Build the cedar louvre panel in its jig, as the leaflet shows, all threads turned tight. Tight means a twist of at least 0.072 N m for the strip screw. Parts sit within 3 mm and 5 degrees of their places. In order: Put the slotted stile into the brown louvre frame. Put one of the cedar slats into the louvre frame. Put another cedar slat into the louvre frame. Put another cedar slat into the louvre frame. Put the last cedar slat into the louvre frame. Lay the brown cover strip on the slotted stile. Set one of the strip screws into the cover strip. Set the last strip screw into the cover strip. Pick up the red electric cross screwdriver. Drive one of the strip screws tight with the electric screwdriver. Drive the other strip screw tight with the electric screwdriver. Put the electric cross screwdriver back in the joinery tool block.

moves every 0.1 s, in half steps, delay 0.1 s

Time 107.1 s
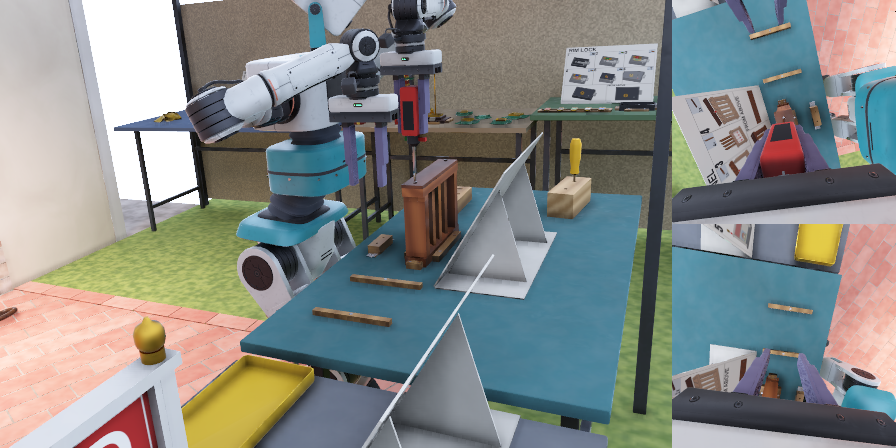C519 R509584555500600500410500544050e442540530 L537568602500600500416500555042e562502673

hold
L498504500500502500500
L498502500500498500500
L498500500500496500500
L500498500500496500500
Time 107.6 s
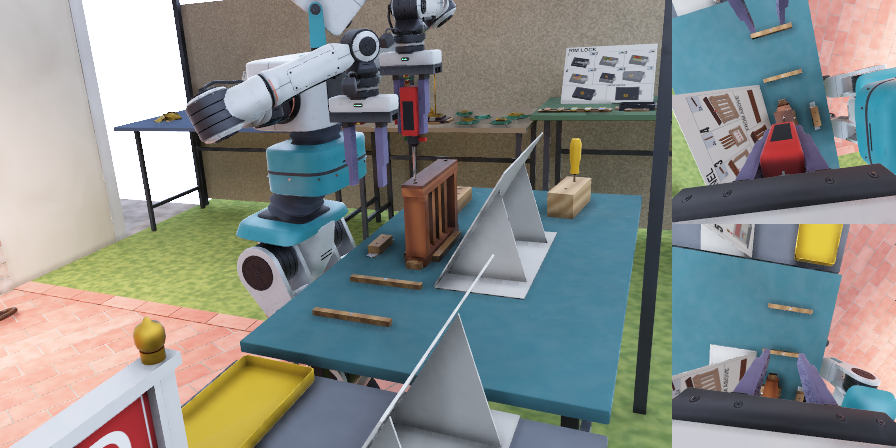C519 R509584555500600500410500544050e442540530 L537568602500600500415500553042e561502673

L500494500500496500500
L500490500
L500488500
L498490500
hold
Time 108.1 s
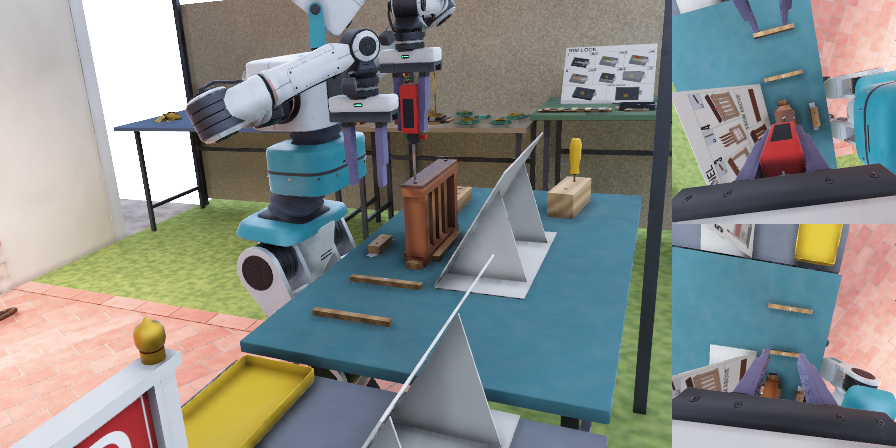C519 R509584555500600500410500544050e442540530 L537566602500600500414500551042e561501673

L500496500
hold
hold
L504476504
L513458513
L532464540500502500500
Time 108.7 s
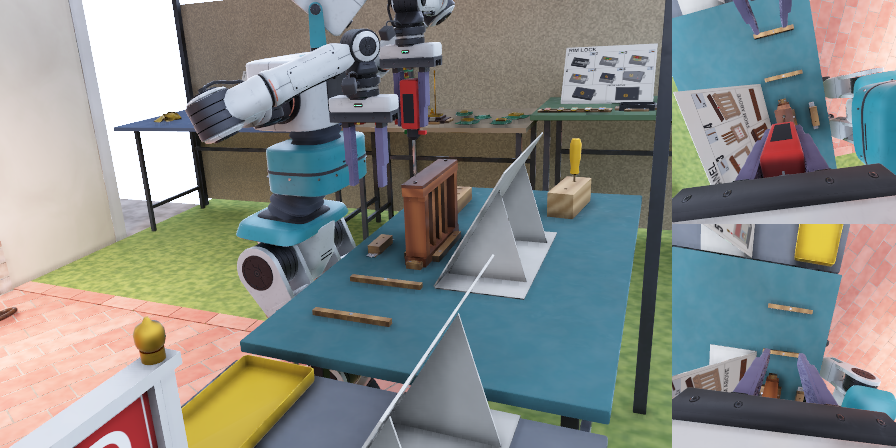C519 R509584555500600500410500544050e442540530 L537564602500600500414500551042e561500673

L553480566
L565490580500502500500e543498585
L569496582e540502589
L567498582502502500500e537508587
L567500584502502500500e533514586
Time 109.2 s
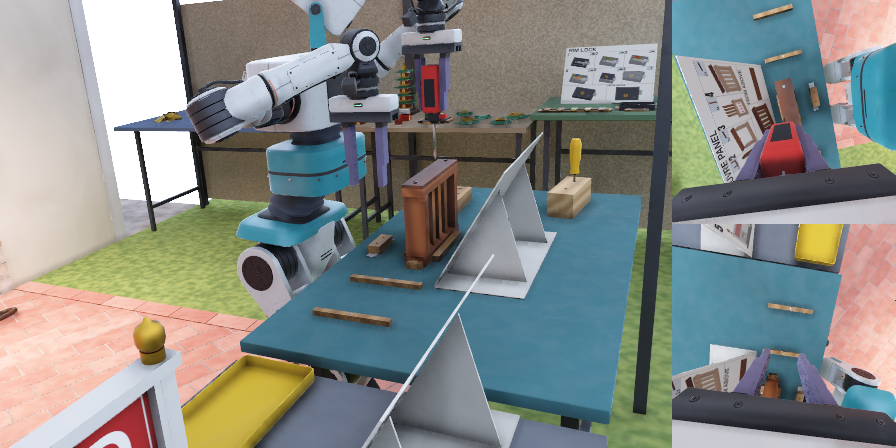C519 R509584555500600500410500544050e442540530 L551559619500600499415501553042e570499692

L567500584502502500500e527518586
L567498582e521520585
L569498582502502498500e515522582
L569498582e509526580
L569498582502502500500e505528577
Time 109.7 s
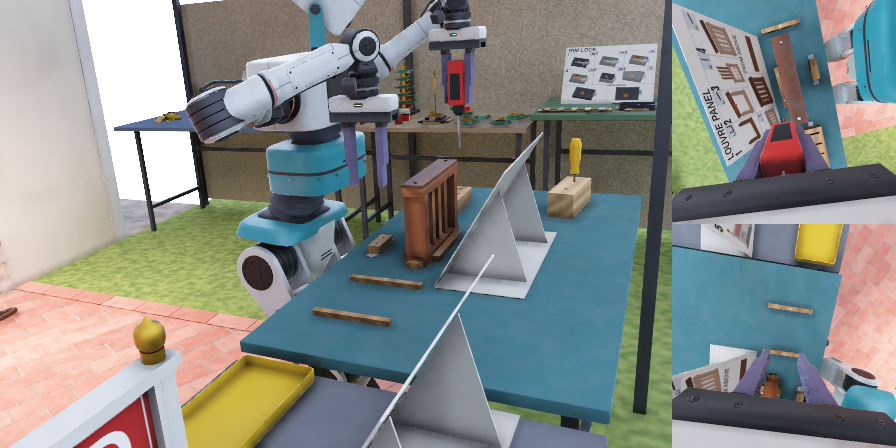C519 R509584555500600500410500544050e442540530 L572559645500600499416500555042e577504717

L571500581e502528571
L576506573500502498500e499528562
L581512567e500530550
L586516558e502528536
L591522551502502500500e503526525
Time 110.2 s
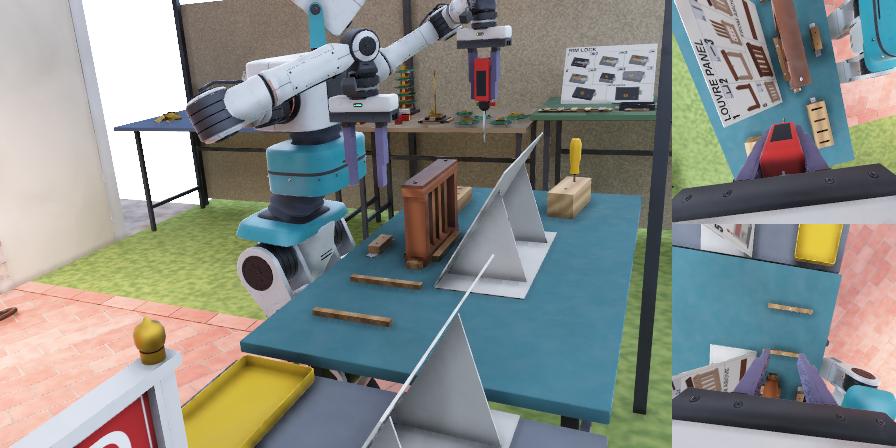C519 R509584555500600500410500544050e442540530 L593561666500600499417500556042e577513736

L594526541e505524511
L595532533e508520499
L598536521
L599540513
L598542507
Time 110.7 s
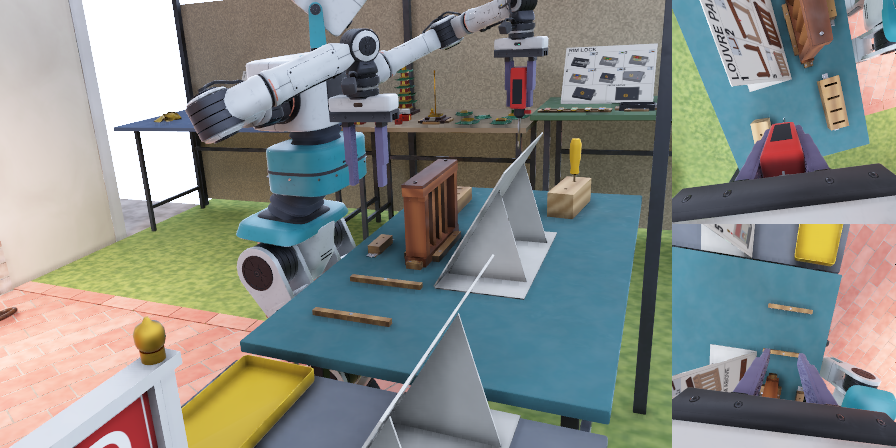C519 R509584555500600500410500544050e442540530 L619570676499600500418499557042e579520738

L598544503
L597546501
L592550502
L574562500
L553572498
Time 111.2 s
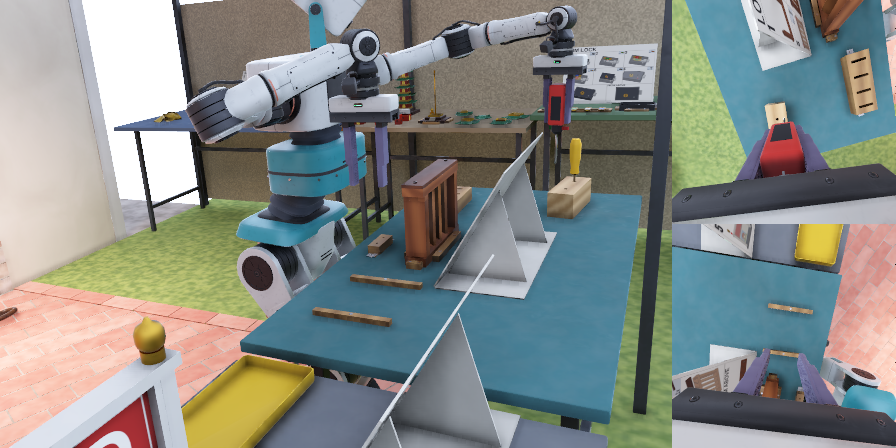C519 R509584555500600500410500544050e442540530 L643582678498600500418499557042e585526724

L528562497
L509544495
L500522496
hold
hold
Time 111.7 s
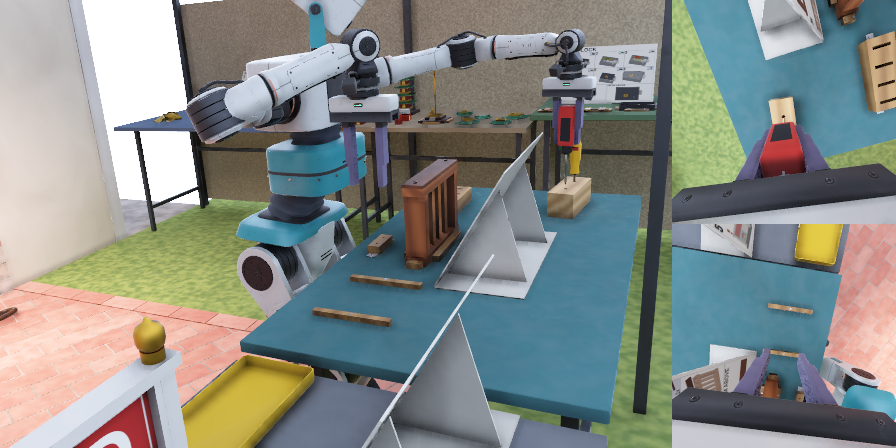C519 R509584555500600500410500544050e442540530 L650597678500600500418500557042e587533719

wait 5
L500496498
hold
hold
hold
L498508500
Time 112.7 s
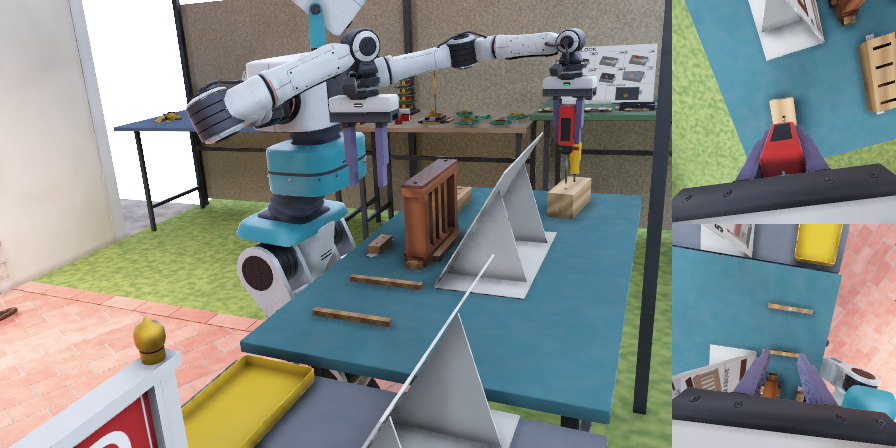C519 R509584555500600500410500544050e442540530 L650597678500600500418500557042e587533719

L498518498
L498524500
L498526500
L500536500
L500546500
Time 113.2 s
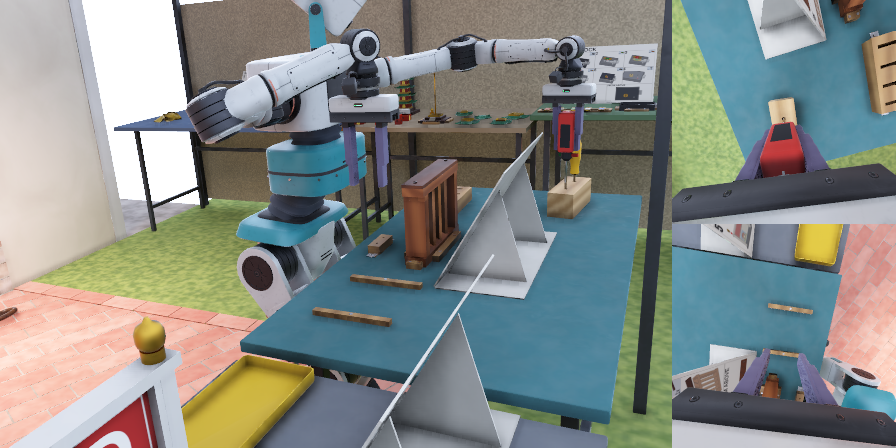C519 R509584555500600500410500544050e442540530 L650602678500600500418500557042e587536720

L500556500
L500546500
L498530500
L498518500
L500508500
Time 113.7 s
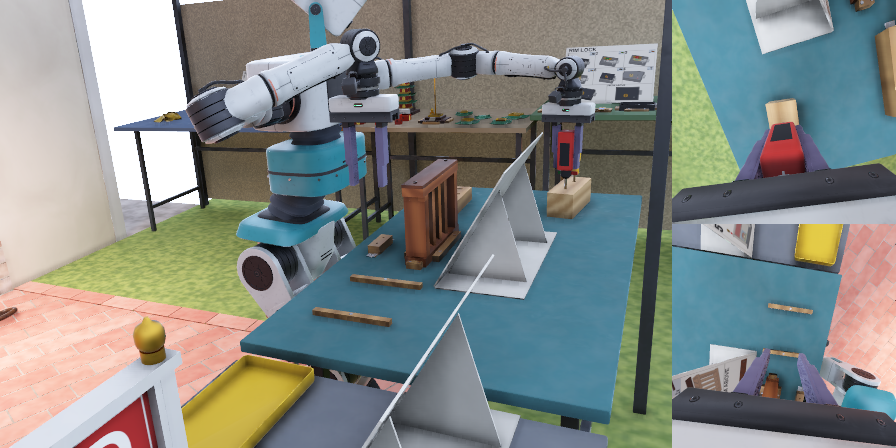C519 R509584555500600500410500544050e442540530 L650615678500600500418500557042e588541720

hold
hold
L498498498500500500524
hold
hold
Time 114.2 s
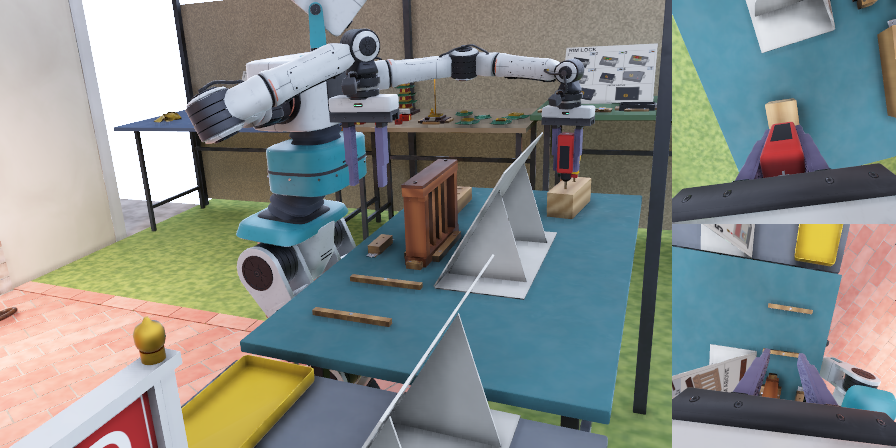C519 R509584555500600500410500544050e442540530 L650616678500600500418500557042e588542720

hold
hold
hold
L502498502
L500478502
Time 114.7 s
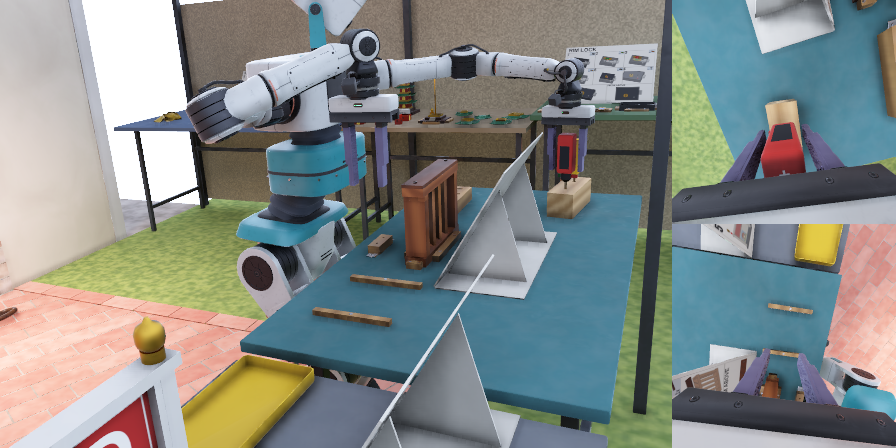C519 R509584555500600500410500544050e442540530 L650616678500600500418500557066e588542720

L500452500e498474500
L500426500e496462498
L500406500e492454495
L500398500
L500404500
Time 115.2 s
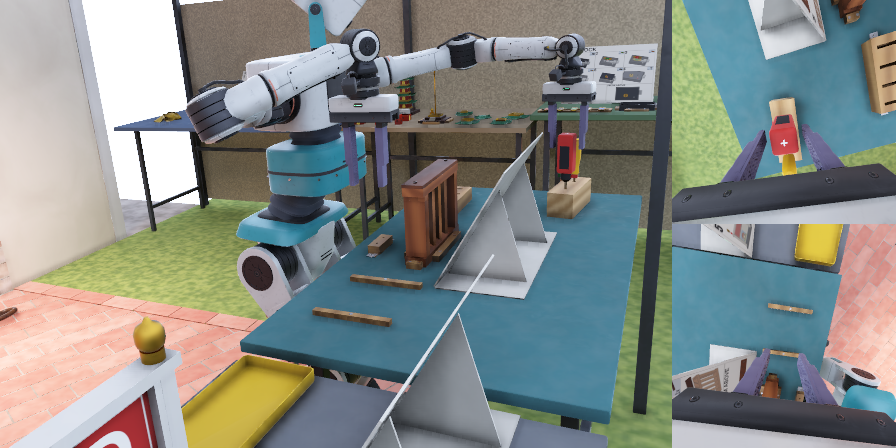C519 R509584555500600500410500544050e442540530 L650600678500600500418500557066e587534719

L500426500
L500450500
L500476500
hold
L500500500
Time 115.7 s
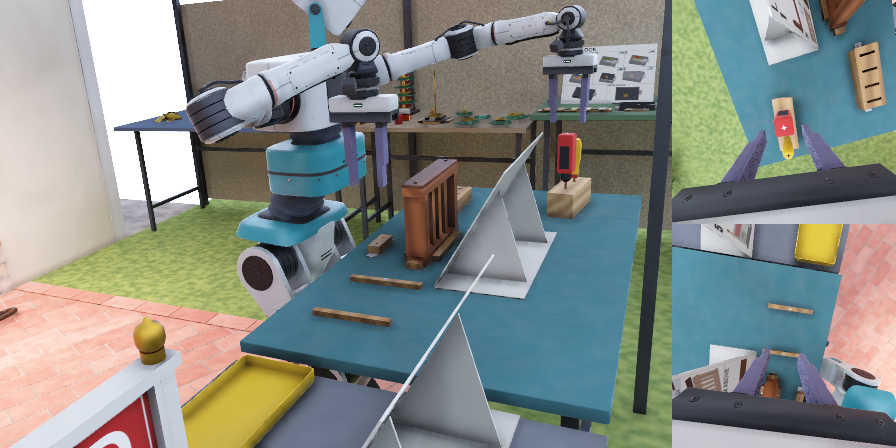C519 R509584555500600500410500544050e442540530 L650582678500600500418500557066e586527716

hold
hold
hold
hold
L502502502
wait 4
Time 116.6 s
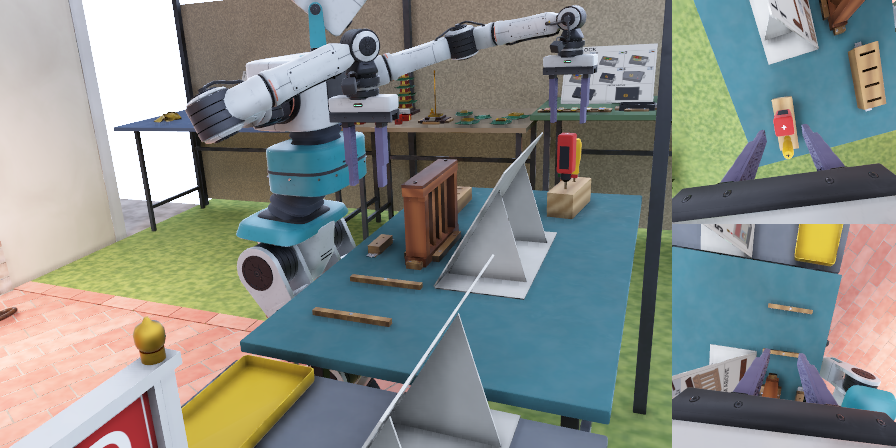C519 R509584555500600500410500544050e442540530 L650583678500600500418500557066e586527716

hold
hold
hold
hold
hold
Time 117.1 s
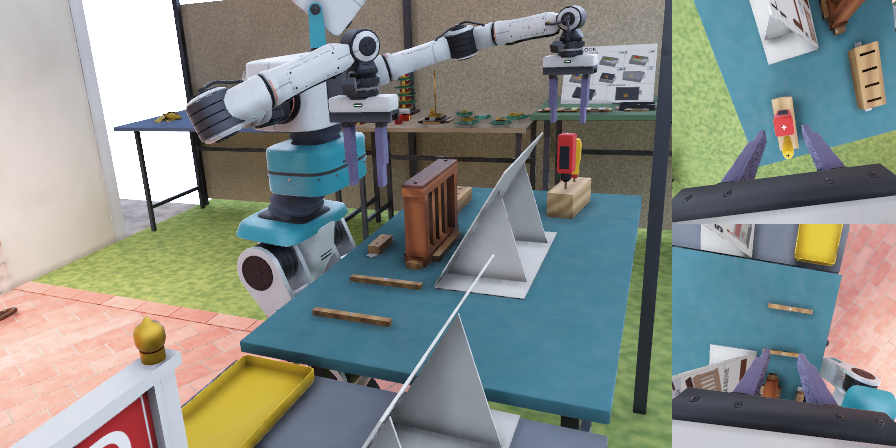C519 R509584555500600500410500544050e442540530 L650583678500600500418500557066e586527716

hold
hold
hold
hold
hold
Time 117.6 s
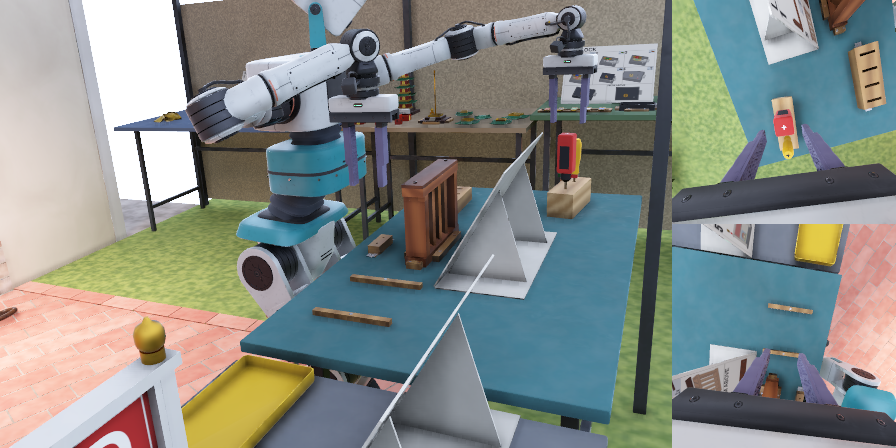C519 R509584555500600500410500544050e442540530 L650583678500600500418500557066e586527716

done
